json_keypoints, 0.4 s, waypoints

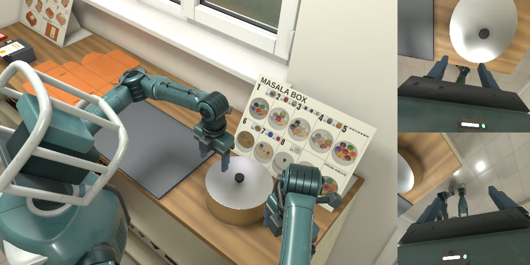R 442 -237 289, 0 0 -100, 0 -100 0, 110. L 455 112 205, 4 1 -100, 37 -93 1, 70. Base. Camera 86 -553 1035, 31 65 -69, 90 -43 0
{"right": {"points": [441.7, -237.5, 409.4, 441.7, -172.4, 289.4, 441.5, -302.4, 289.3]}, "left": {"points": [450.4, 110.4, 324.8, 472.0, 69.6, 205.3, 438.9, 153.4, 204.6]}, "base": [0.0, 0.0, 0.000]}

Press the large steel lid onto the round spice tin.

{"right": {"points": [441.8, -237.6, 409.5, 441.8, -172.5, 289.6, 441.7, -302.5, 289.5]}, "left": {"points": [443.3, 115.1, 331.3, 459.8, 72.8, 211.5, 426.6, 156.6, 211.2]}}
